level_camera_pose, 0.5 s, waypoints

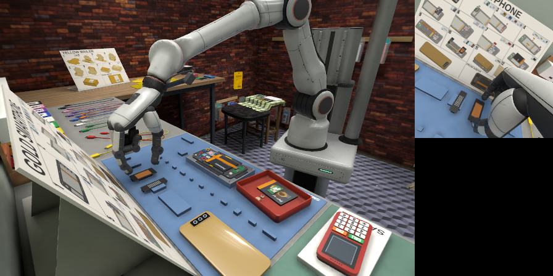R -176 302 516, 7 99 -10, -77 -1 -63, 31, tips 22 30 176, 22 103 178, 9 62 106, -14 57 94, -30 55 85. Base. Camera 344, 0 41 91, 100 1 0
R456576379507599490423499437031t500500500i500500500m500500500r500500500l500500500 B500500500

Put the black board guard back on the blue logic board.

R456580378507599490423499436031t500501500i500499500m499500500l500501499
